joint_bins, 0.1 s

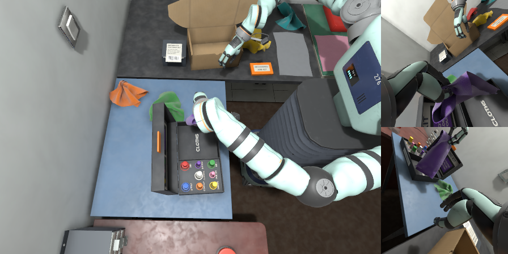R joints 49 77 -50 122 77 -55 43, 469 -214 162, 7 5 -100, 82 57 8, 26, tips 13 20 104, 17 59 105, 3 58 105. L joints 84 39 -59 65 127 -77 -17, 599 52 242, 1 -5 -100, -24 97 -5, 0, tips 12 -23 103, 17 -35 103, 3 -35 103. Torso joints 267. Base. Camera 647 379 870, -2 -39 -92, -100 1 2

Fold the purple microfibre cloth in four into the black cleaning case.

128 128 128 128 128 128 128 83 128 128 128 128 128 128 128 128 128 128 130 127 129 125 132 132 0 128 128 128 128 128 128 128 128 128 128 128 128 128
